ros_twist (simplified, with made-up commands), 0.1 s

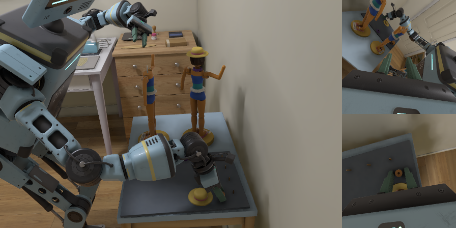R 693 -325 27, 41 3 -91, 6 -100 0, 30. L 387 261 364, 9 -90 -43, -71 -35 60, 39. Base. Camera 595 -1066 741, -6 87 -49, 100 4 -5

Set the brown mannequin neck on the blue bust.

right_twist: {linear: {x: 0.000, y: 0.000, z: 0.000}, angular: {x: 0.00, y: 0.00, z: 0.00}}
right_gripper: {position: 0.028}
left_twist: {linear: {x: 0.000, y: 0.000, z: 0.000}, angular: {x: 0.03, y: 0.00, z: 0.01}}
left_gripper: {position: 0.078}
cmd_vel: {linear: {x: 0.000, y: 0.000}, angular: {z: 0.00}}
